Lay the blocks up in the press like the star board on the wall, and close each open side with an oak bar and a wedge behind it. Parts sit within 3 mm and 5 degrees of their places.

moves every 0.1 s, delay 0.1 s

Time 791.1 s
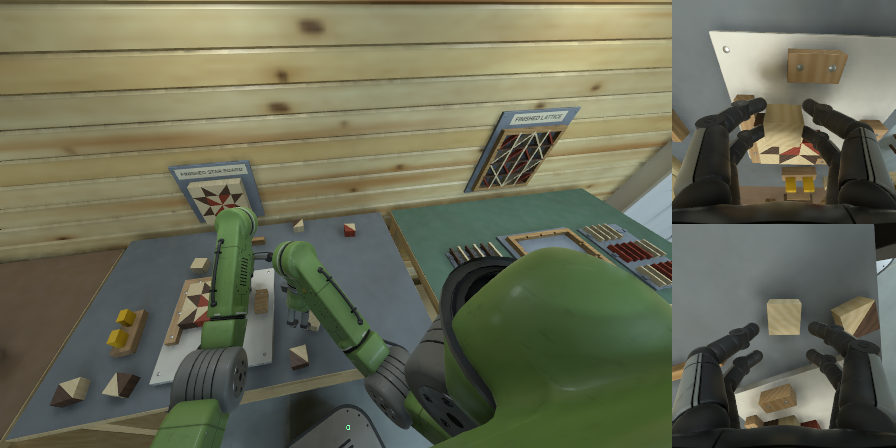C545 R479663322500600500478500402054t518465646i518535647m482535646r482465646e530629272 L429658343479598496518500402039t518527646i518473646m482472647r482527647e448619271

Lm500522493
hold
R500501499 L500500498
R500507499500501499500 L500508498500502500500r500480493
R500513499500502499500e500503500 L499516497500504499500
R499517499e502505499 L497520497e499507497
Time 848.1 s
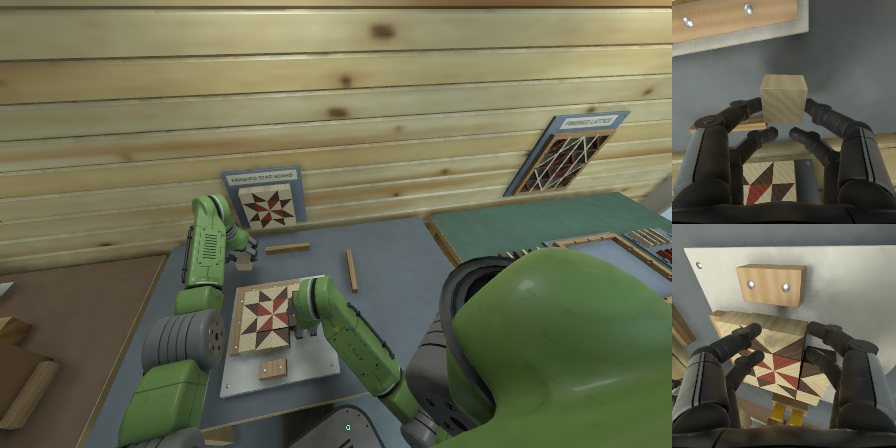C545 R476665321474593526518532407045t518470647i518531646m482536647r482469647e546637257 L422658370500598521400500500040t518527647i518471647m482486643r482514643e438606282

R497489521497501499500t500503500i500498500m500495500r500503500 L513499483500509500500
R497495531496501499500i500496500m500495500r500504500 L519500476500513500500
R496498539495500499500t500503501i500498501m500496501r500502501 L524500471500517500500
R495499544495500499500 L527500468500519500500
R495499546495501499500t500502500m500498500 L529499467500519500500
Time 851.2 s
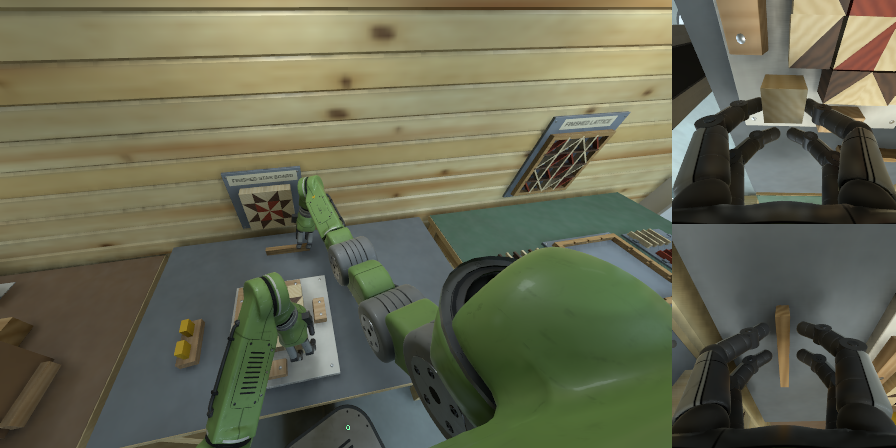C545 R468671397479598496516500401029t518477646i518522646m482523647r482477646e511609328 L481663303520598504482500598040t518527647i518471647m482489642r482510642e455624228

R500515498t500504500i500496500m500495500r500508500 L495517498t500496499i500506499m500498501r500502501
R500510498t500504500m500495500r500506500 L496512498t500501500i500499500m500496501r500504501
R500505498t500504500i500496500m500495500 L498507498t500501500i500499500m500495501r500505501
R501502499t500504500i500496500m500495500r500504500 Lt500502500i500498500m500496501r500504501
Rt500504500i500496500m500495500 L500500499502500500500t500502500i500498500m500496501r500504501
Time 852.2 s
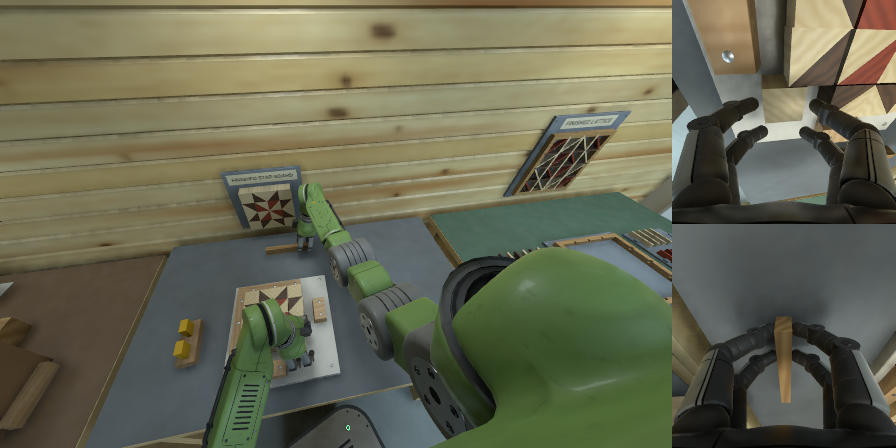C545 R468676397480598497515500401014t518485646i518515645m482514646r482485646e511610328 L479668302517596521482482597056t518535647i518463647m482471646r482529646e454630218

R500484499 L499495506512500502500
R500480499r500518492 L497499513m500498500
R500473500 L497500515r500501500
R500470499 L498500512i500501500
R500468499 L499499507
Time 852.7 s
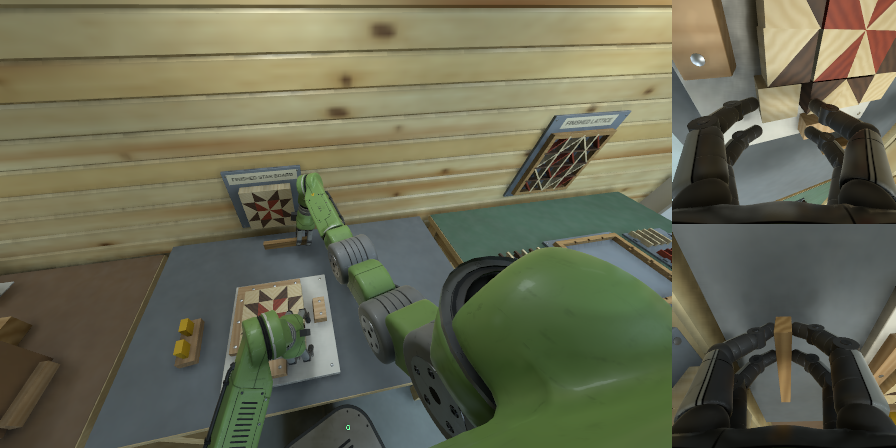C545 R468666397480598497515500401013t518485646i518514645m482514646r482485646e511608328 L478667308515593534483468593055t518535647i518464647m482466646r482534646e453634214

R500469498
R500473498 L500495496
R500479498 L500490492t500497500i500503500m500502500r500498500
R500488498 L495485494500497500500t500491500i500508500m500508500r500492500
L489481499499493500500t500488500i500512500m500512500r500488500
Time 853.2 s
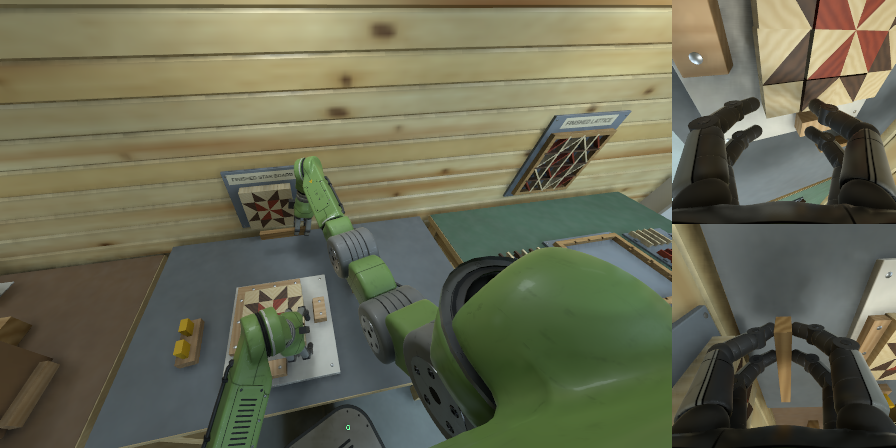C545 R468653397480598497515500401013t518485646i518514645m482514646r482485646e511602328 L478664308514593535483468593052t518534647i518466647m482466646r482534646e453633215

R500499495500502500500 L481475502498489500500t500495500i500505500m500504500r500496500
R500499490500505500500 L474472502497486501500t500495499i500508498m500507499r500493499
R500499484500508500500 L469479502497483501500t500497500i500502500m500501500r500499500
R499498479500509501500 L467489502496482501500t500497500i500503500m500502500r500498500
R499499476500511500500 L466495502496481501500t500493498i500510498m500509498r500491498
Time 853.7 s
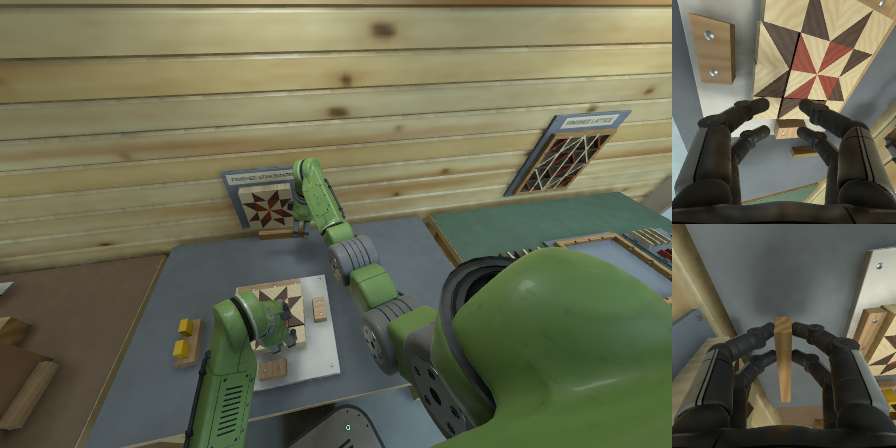C545 R468653392480598499507500400013t518485646i518514645m482514646r482485646e511605325 L465653309506594533461472588031t518523646i518476646m482475646r482524646e454628218

R499499475500512500500 L466498503497481501500t500499500i500501500m500500501r500500501
R499499474500513500500 L466499503497481500500t500495499i500507499m500507499r500494499
R499499474499513500500 L466499503496481500500t500503501i500497501m500498501r500502501
R499500474499513500500 L466499503496481500500
R499500474499512500500 L466500503497481500500
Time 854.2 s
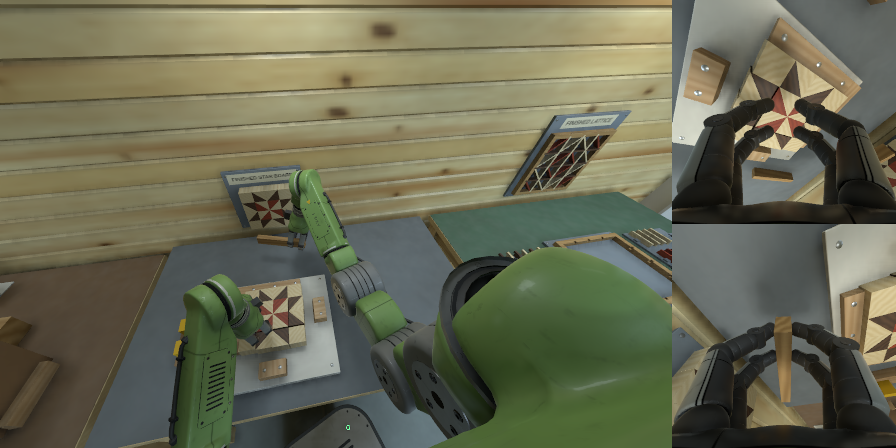C545 R468653380480598504484500401013t518485646i518514645m482514646r482485646e514614313 L447653311496596526433478571023t518520646i518481646m482480646r482520646e453626224

R499499474500513500500 L465499504497482500500
R499499474500513500500 L466499503497482499500
R499500475499512500500 L466499503497481499500
R499500475499512500500 L466500503497481499500
R499499475500513500500 L466499503497482499500
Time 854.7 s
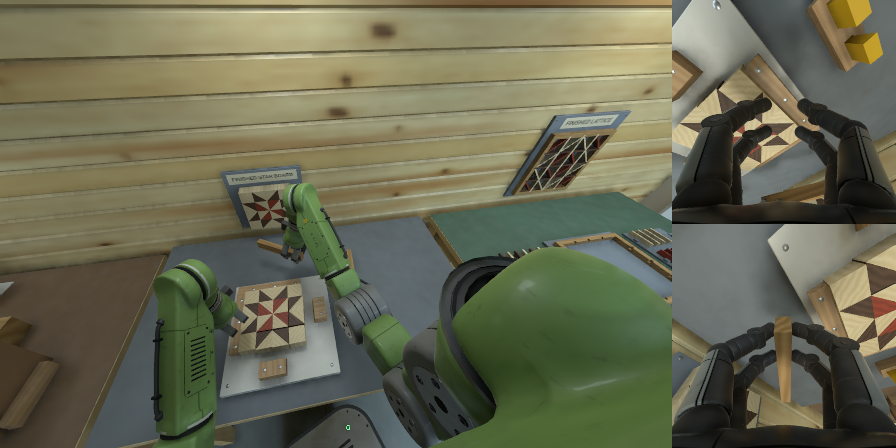C545 R467653367481598508462500408013t518485646i518514645m482514646r482485646e516621302 L428653313490598518412483545028t518522646i518478646m482478646r482522646e449624232

R499499474500513500500 L466499503498482499500
R499499474499512500500 L466499503498482498500
R499499474499512500500 L465499503498482498500
R499500475500513500500 L466499503498482498500
R499500474500513500500 L466499503498481498500
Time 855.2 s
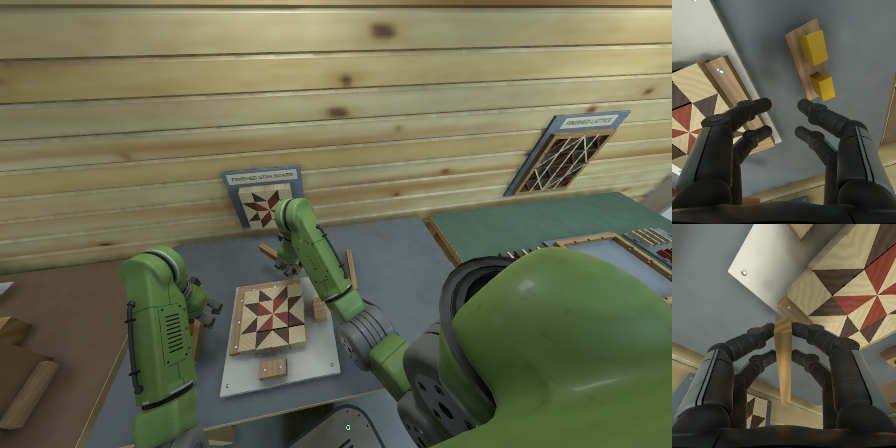C545 R467653354483598512441500419013t518485646i518514645m482514646r482485646e518626292 L409653315490599510402489514028t518522646i518478646m482478646r482522646e443620241

R499499474499512500500 L466499503498481497500
R499499475499512500500 L465499503498482497500
R499500475500513500500i500485494m500484493r500519491 L465499503499482498500
R499500475500513500500 L466499503499482498500
R499499476500512500500e505498486 L466499503499482497500
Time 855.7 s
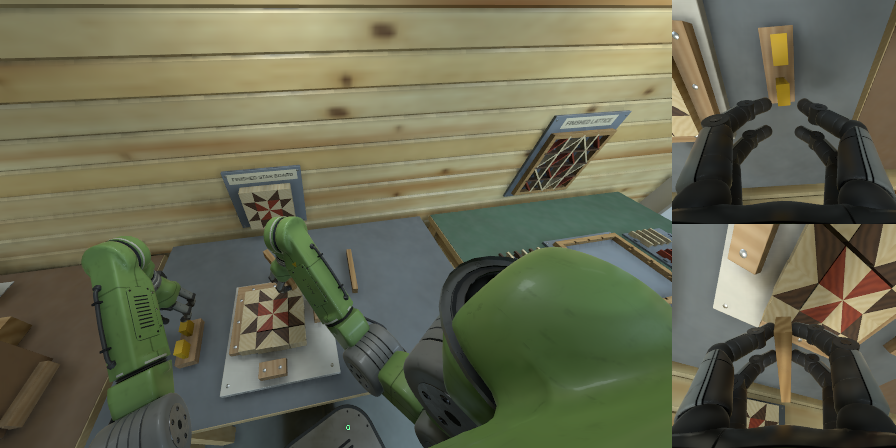C545 R466653341487598516423500436013t518485646i518514645m482514646r482486646e521629283 L391653317493600503402494481028t518522646i518478646m482478646r482522646e433616251

R499499478499511500500e505495487 L466498503500482497500
R500500482499508500500e504497491 L468499503500483498500
R501500486500506500500e503499494 L472500502500484498500
R500499492500504500500e502498496 L477499502500487498500
R500499495e500497498 L483498501501491499500
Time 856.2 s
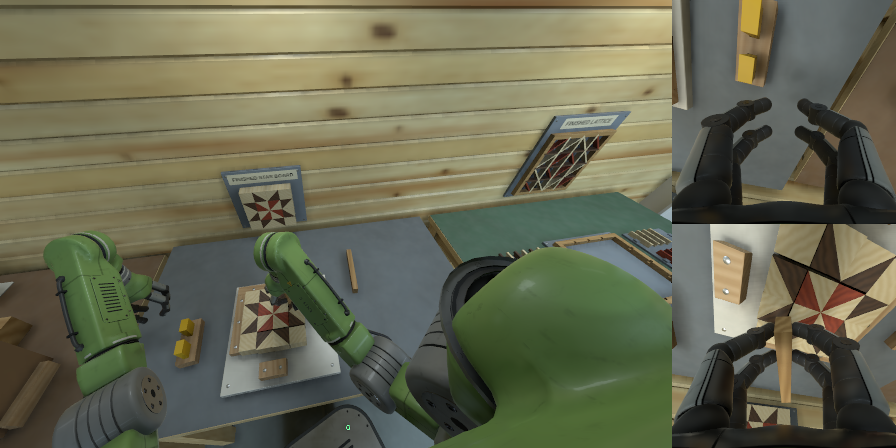C545 R466653332489598518414500449013t518485646i518514645m482514646r482486646e524628276 L374653318499600500413499451028t518522646i518478646m482478646r482522646e421612259

L490498500501495500500
R501499499500500500500 L496499499500497500500
L499499499
hold
hold
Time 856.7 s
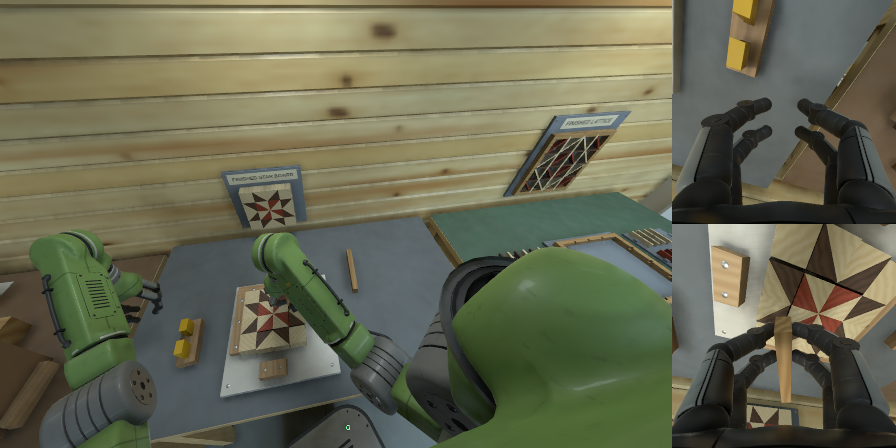C545 R466653331490598518413500450013t518485646i518514645m482514646r482486646e524628276 L370653319500600500416500445028t518522646i518478646m482478646r482522646e416611261

R501500499
hold
hold
R502499500 L502499500
hold
hold
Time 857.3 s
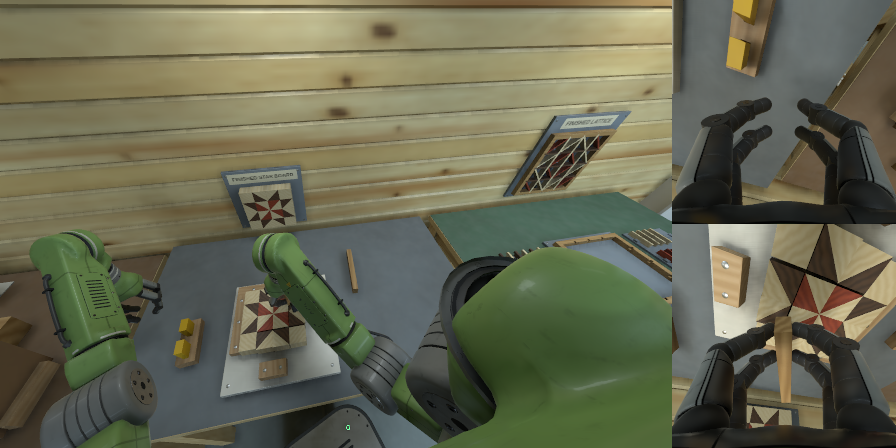C545 R466653331490598518414500450013t518485646i518514645m482514646r482486646e525628276 L370653319500600500416500445028t518522646i518478646m482478646r482522646e416611261

R501500499
hold
hold
B498503496
B490510484
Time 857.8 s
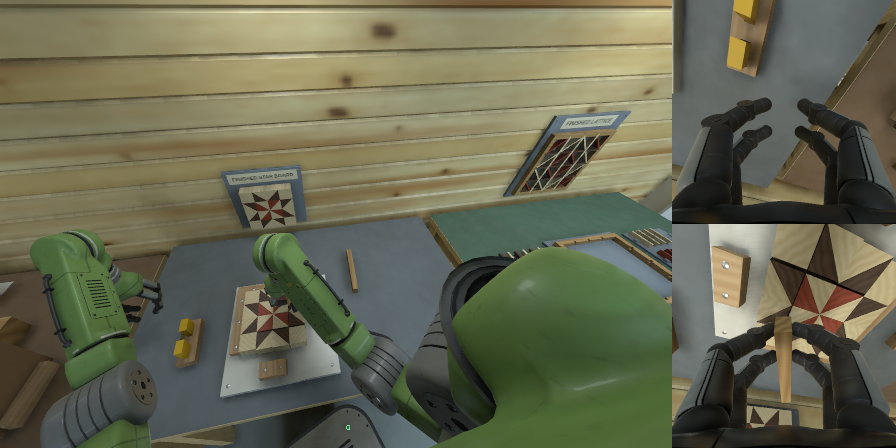C545 R466653331490598518414500450013t518485646i518514645m482514646r482486646e525628276 L370653319500600500416500445028t518522646i518478646m482478646r482522646e416611261

B480521467
B471532452
B464540441
L499498493501500500500 B460544435
B460544434
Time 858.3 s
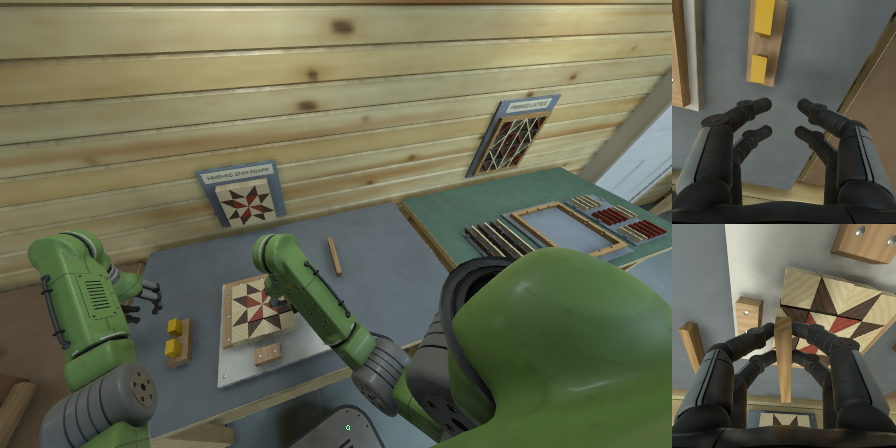C545 R466653330490598518414500450013t518485646i518514645m482514646r482486646e524628278 L370652318500600500416500445028t518522646i518478646m482478646r482522646e416611260

B464540439
B470534449
Rt500512495m500484494 B478525462
B488513479
hold
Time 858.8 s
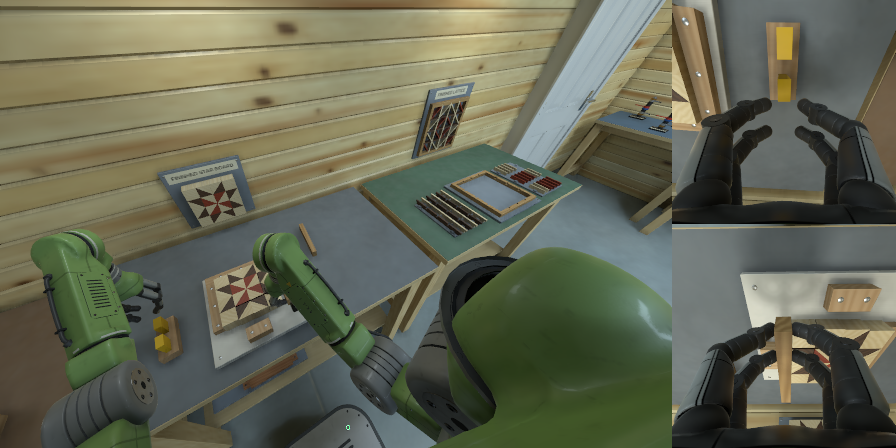C544 R466653332490598518414500450013t518486645i518514645m482514646r482486646e525628279 L370653320500600500416500445028t518522646i518478646m482478646r482522646e417611263

L503499503
hold
hold
hold
hold
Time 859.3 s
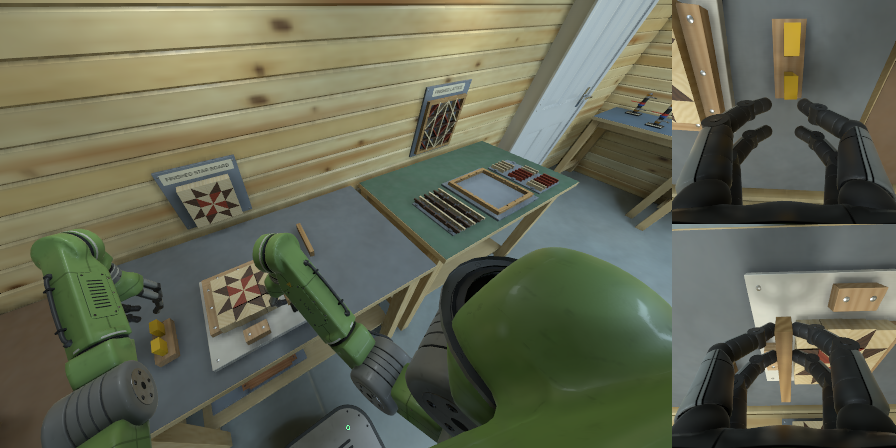C545 R466653331490598517414500450013t518486645i518515645m482515646r482486646e524628275 L370653319500600500416500445028t518522646i518478646m482478646r482522646e416611260

hold
hold
hold
hold
hold
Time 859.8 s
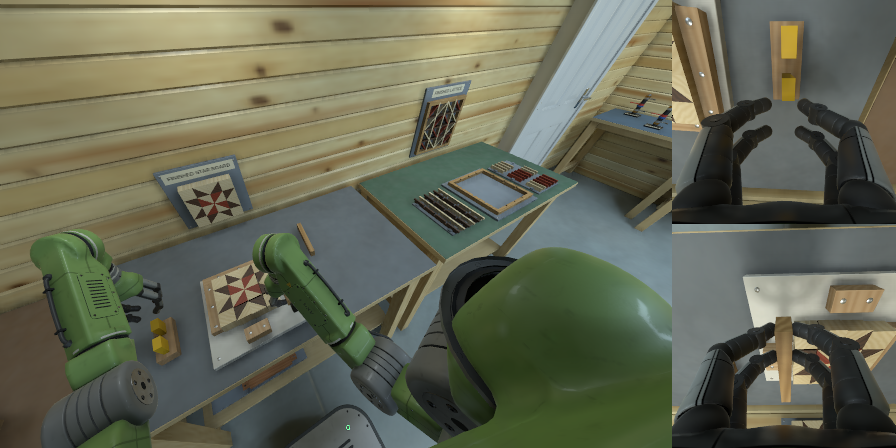C545 R466653331490598518414500450013t518486645i518515645m482515646r482486646e525628276 L370653319500600500416500445028t518522646i518478646m482478646r482522646e417611261

hold
hold
hold
R500510498
R499521496
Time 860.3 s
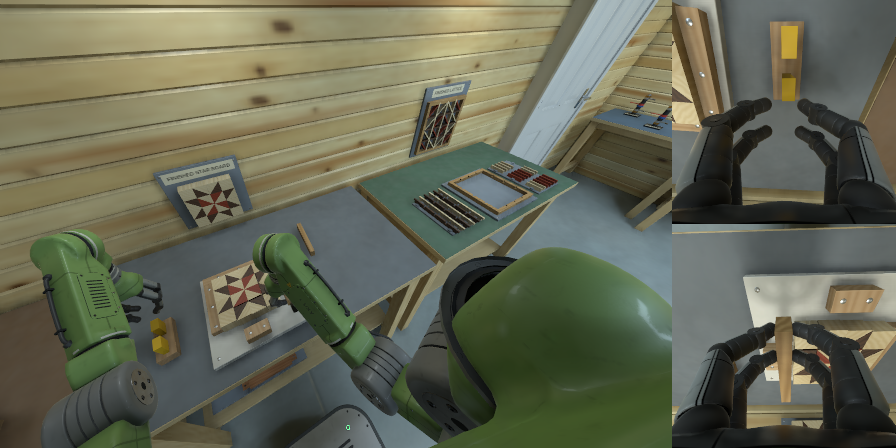C545 R466653331490598518414500450013t518486645i518515645m482515646r482486646e525628276 L370653319500600500416500445028t518522646i518478646m482478646r482522646e417611261

R499526496
R499525496
R500525497
R501523498
R501518499
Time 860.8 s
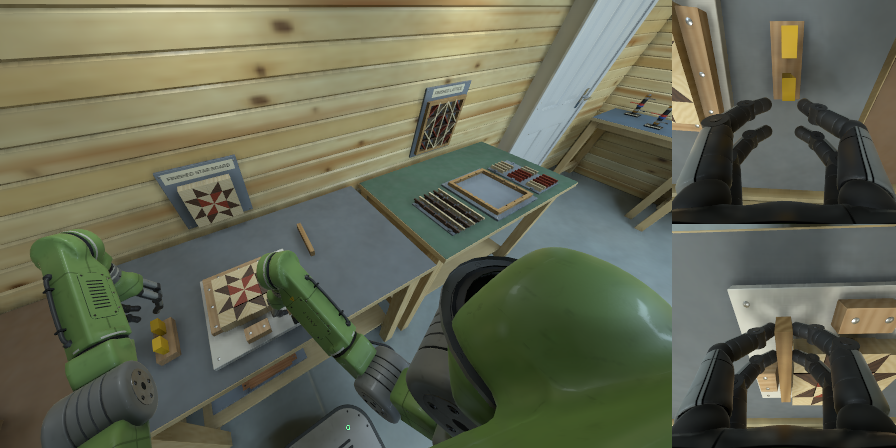C545 R465667330490598518414500450013t518486645i518515645m482515646r482486646e527635274 L370653319500600500416500445028t518522646i518478646m482478646r482522646e417611261

R501514499t500508496i500488495m500487495r500514494
R501508500t500503499i500496499m500495499r500505498
R501502499500500501500t500499500i500501500m500501500r500499500
R502498499499500502500t500499500i500501500r500499500
R503497499498500504500t500498500i500502500m500502500r500498500
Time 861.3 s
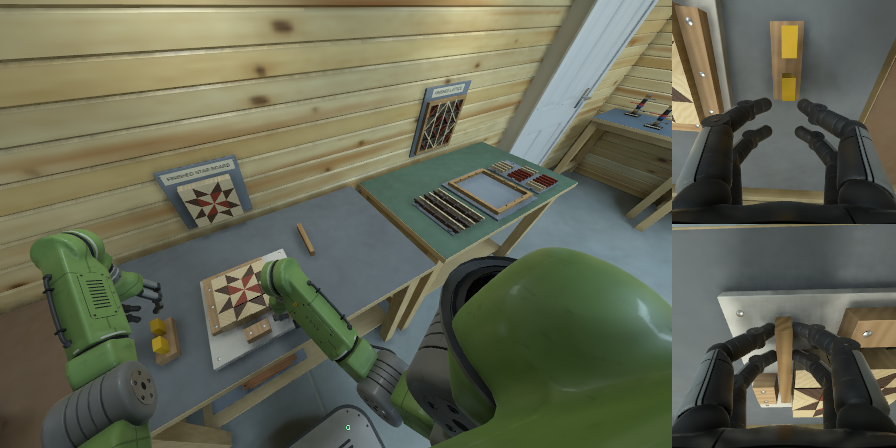C545 R465672329489598518414499450016t518484646i518516646m482516647r482484646e528638273 L370653319500600500416500445028t518522646i518478646m482478646r482522646e417611261

R504495497495501509500t500498500i500502500m500502500r500498500
R504495493493502514500t500494500i500506500m500507500r500494500
R503495491492505516500t500488500i500511500m500512500r500488500
R501495491492508515500t500484501i500516501m500516500r500484501
R498495492493512513500m500513500r500486501
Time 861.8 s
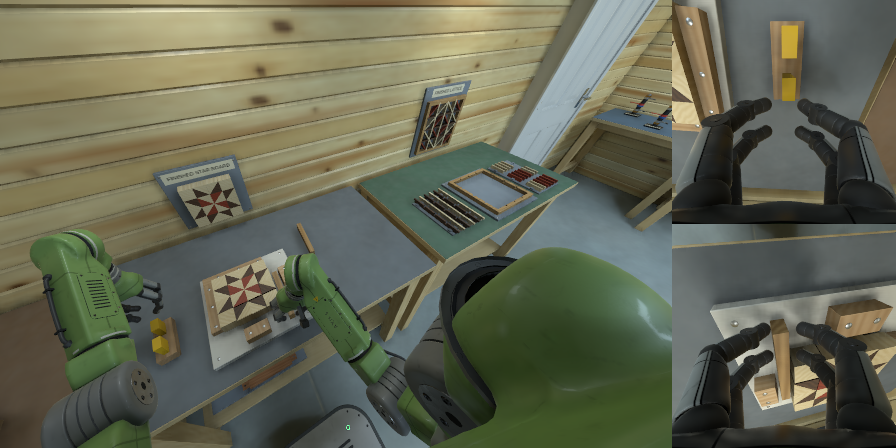C545 R466670327470595508414476456033t518475646i518524646m482524647r482476646e533641270 L370653319500600500416500445028t518522646i518478646m482478646r482522646e416611261

R496496494495514512500
R495497498497516509500t500497500i500504500r500496500
R494498501498517506500
R493499506499514503500
R492499511500510501500
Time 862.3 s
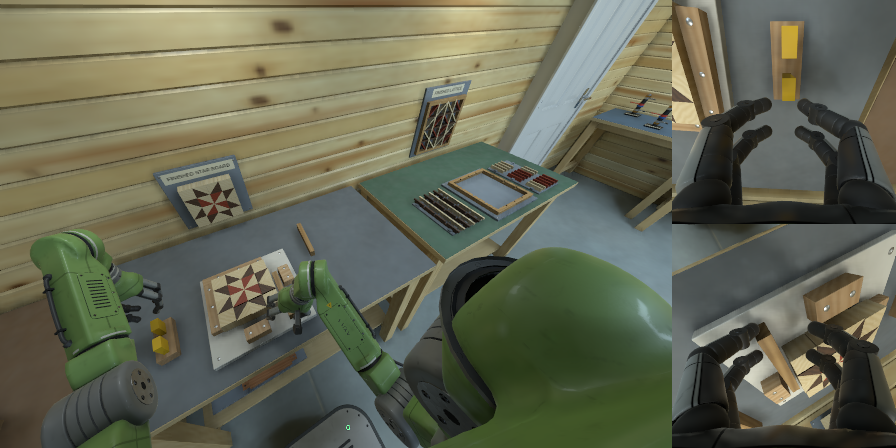C545 R462669326457589512410459482054t518465647i518535647m482535647r482465647e537644266 L370653319500600500416500445028t518522646i518478646m482478646r482522646e416611261

R489499517501506500500
R486500522
R487499524
R488499521
R492499514
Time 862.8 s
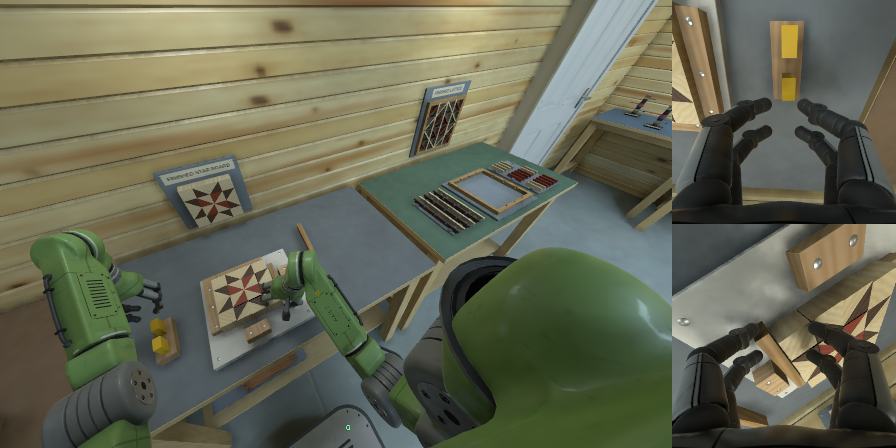C545 R456668336458589516409459489054t518465647i518535647m482535647r482465647e531644273 L370653319500600500416500445028t518522646i518478646m482478646r482522646e417611261

R496499508
R499499504
R500499501
R504494498
R506489497t500503500i500497500m500497500r500503500
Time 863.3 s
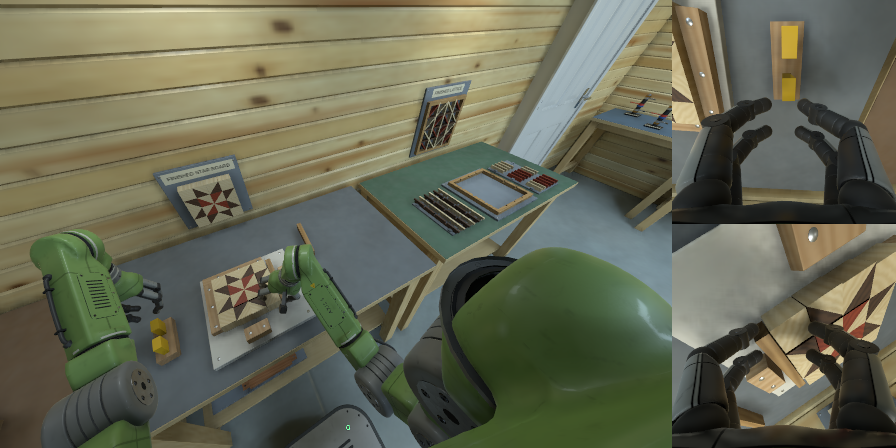C545 R454668340458589516409459488054t518465647i518535647m482535647r482465647e527643277 L370653319500600500416500445028t518522646i518478646m482478646r482522646e417611261

R505485498t500508500i500491500m500492500r500509500
R503482499t500506500i500495500m500495500r500505500
R504482507499498498500t500505499i500492499m500493499r500507499
R507486516498496496500t500502500i500498500m500498500r500502500
R510492527498495494500t500505500i500495500m500495500r500505500
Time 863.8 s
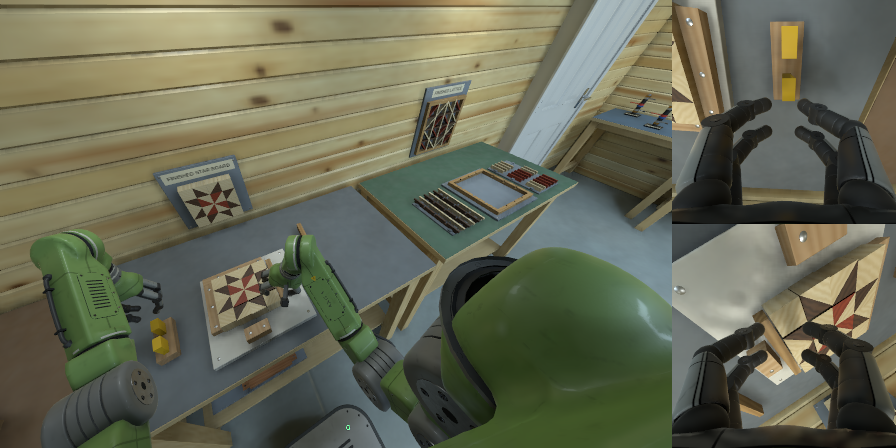C545 R456660341459590514409461487040t518472646i518528647m482528646r482472646e526641279 L370653319500600500416500445028t518522646i518478646m482478646r482522646e416611261

R513497535498493492500i500496500m500496500r500504500
R515499541498492490500t500501500i500497500m500498500r500502500
R516499544498491489500t500506498i500489497m500490497r500510497
R517498546498491489500t500501500i500499500m500498500r500501500
R517498545499491489500t500503499i500495499m500496499r500505499
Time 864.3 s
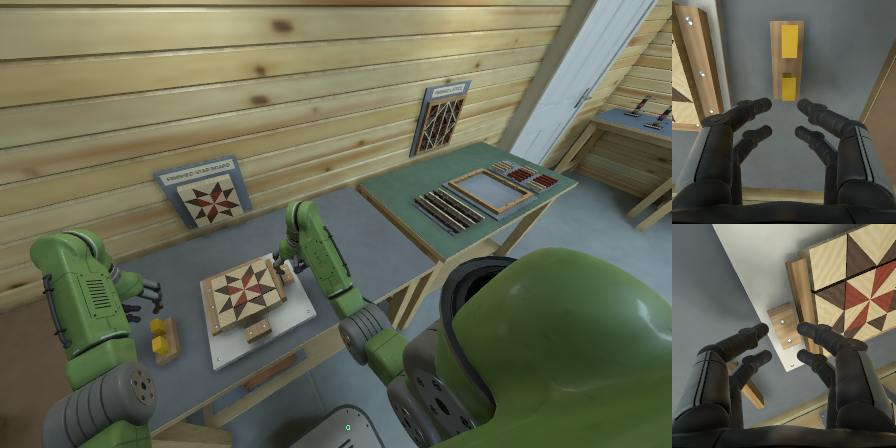C545 R464659361473596505406475475027t518478646i518520646m482521645r482479645e519631295 L370653319500600500416500445028t518522646i518478646m482478646r482522646e417611260

R517499545499492489500t500499501i500504501m500503501r500497501
R517500544499492489500t500499501m500502501r500498501
R516505542500492489500
R514512538501493490500
R512514530501495492500
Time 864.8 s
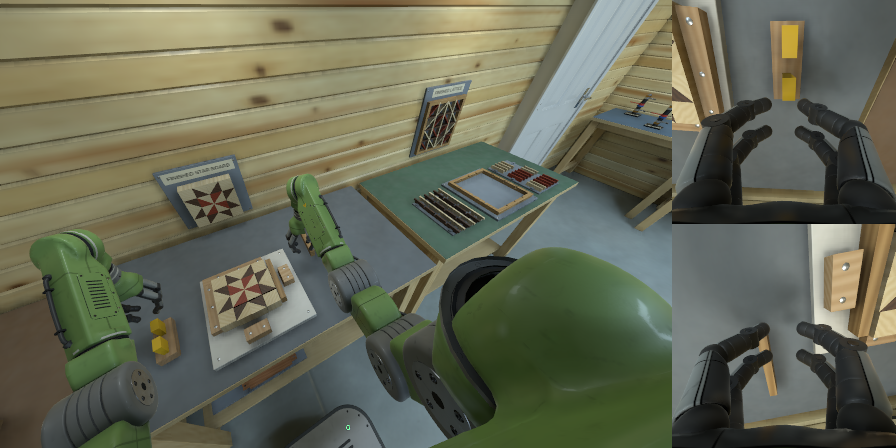C545 R473661384492600499408493461029t518477647i518522646m482523646r482478647e512616316 L370653319500600500416500445028t518522646i518478646m482478646r482522646e417611260

R509512522501496495500
R505508513501498497500
R503504506501499498500
hold
hold
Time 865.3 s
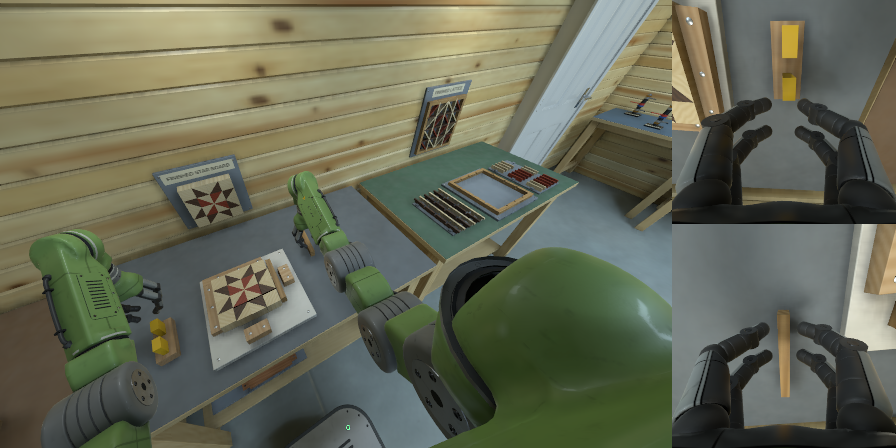C545 R476666393500600499410500457030t518477647i518523646m482523646r482477647e510610324 L370653319500600500416500445028t518522646i518478646m482478646r482522646e417611260

hold
hold
R500507499
R500516499
R501520499501501500500
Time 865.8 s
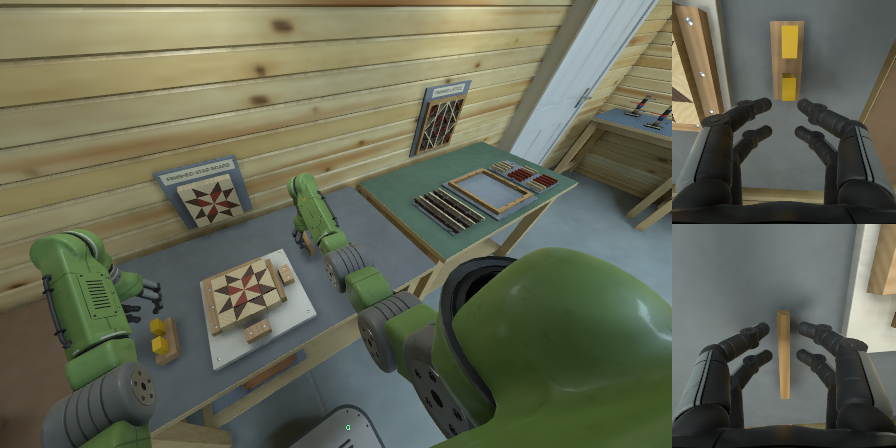C545 R476668394500600500410500457030t518477647i518523646m482523646r482477647e510611324 L370653319500600500416500445028t518522646i518478646m482478646r482522646e417611260

R501519499t500503500i500498500m500497500r500503500
R501515499t500505500i500496500m500495500r500505500
R500511499t500505500r500505500
R500506499t500505500i500496500m500495500r500505500
Rt500505500i500496500m500495500r500505500
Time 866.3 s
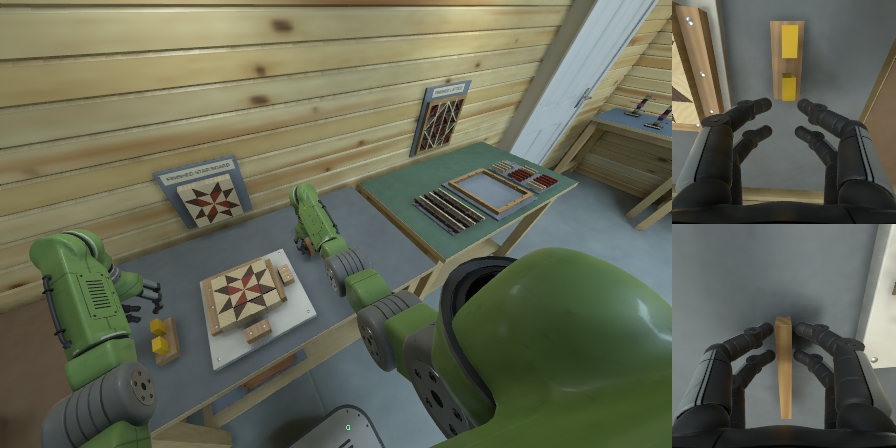C545 R476677394500600500410500457022t518482647i518519646m482519646r482482647e510614324 L370653319500600500416500445028t518522646i518478646m482478646r482522646e417611260

Rt500504500i500496500
Ri500496500m500497500
Rt500504498i500494498m500493497r500507497
R501498498500499500500t500509496i500488495m500487494r500513494
R501495495500497500500t500510496i500487495m500486494r500515494
R500491491500493500500i500489496m500487495r500513495
